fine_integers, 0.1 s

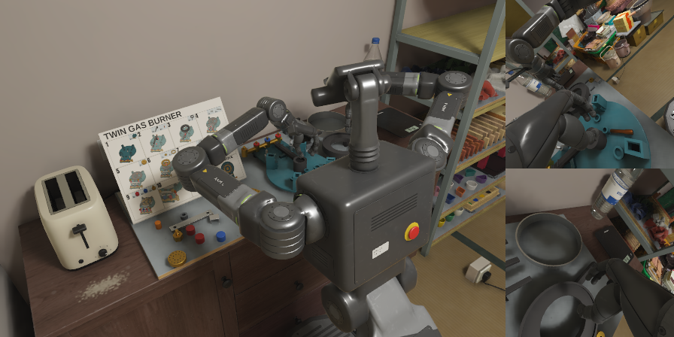R 481 -401 106, -8 19 -98, 37 -91 -20, 48, tips 15 15 124, 23 79 126, 6 78 125, -10 40 66, -21 39 60. L 403 -124 135, 1 -8 -100, 17 98 -8, 20, tips 15 -29 124, 24 -64 125, 7 -64 125, -9 -40 65, -22 -39 59. Base. Camera -426 557 847, 71 -40 -59, -53 -85 -5
48091,-40148,10573,-28862,-5608,562,4822,1483,1516,12444,2347,7865,12583,626,7812,12520,-993,4045,6621,-2119,3911,5961,40344,-12385,13471,2646,31159,-1267,2022,1468,-2900,12390,2373,-6436,12537,656,-6409,12520,-949,-3990,6544,-2158,-3886,5926,0,0,0

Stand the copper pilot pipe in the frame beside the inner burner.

48097,-40149,10571,-28865,-5611,569,4833,1469,1519,12489,2342,7858,12586,623,7876,12536,-996,4054,6625,-2056,3870,5960,40372,-12405,13480,2644,31155,-1267,2170,1468,-2800,12490,2373,-6636,12637,654,-6392,12521,-950,-3991,6550,-2124,-3886,5848,-12,10,-1
